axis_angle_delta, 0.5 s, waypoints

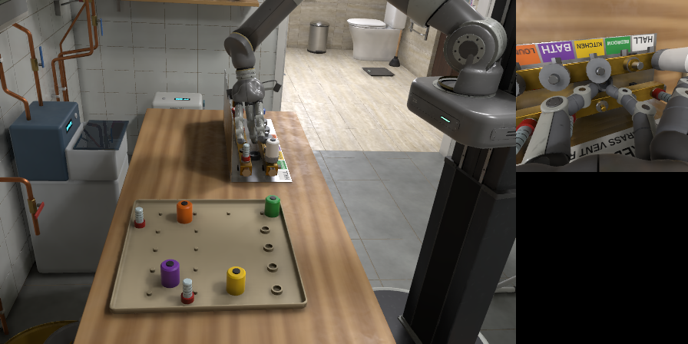R 480 -361 73, -11 29 -95, 34 91 24, 13, tips 0 -19 176, 30 124 157, 0 17 178, -30 124 157. Base. Camera 891 944 677, -28 -84 -47, -96 28 6

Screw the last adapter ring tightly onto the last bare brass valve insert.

position: 0.0 0.0 -4.2; gripper: 1.2; thumb: 0.0 0.0 0.0; index: 0.0 0.0 0.0; middle: 0.0 0.0 0.0; ring: 0.0 0.0 0.0
base: 0.0 0.0 0.0
